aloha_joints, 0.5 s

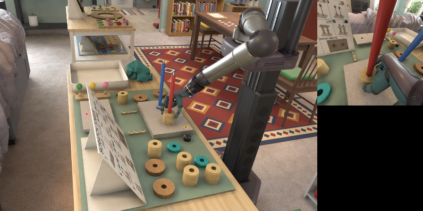R joints -61 91 -35 121 12 -45 109, 454 72 90, 32 35 -88, 74 -67 0, 36, tips 14 12 124, 14 81 125, 6 45 63, -10 43 56, -22 42 51. Torso joints 859. Base. Camera 881 1063 773, -30 -81 -51, -95 31 8
[-1.073, 1.584, -0.617, 2.104, 0.209, -0.783, 1.894, 0.37, 0.014, 0.012, 0.124, 0.014, 0.081, 0.125, 0.006, 0.045, 0.063, -0.010, 0.043, 0.056, -0.022, 0.042, 0.051, 0.859, 0.000, 0.000, 0.000]

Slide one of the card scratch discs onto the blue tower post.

[-1.089, 1.334, -0.727, 2.279, 0.029, -0.751, 1.896, 0.64, 0.015, -0.006, 0.124, 0.014, 0.100, 0.125, 0.006, 0.044, 0.071, -0.010, 0.041, 0.062, -0.021, 0.039, 0.056, 0.859, 0.000, 0.000, 0.000]
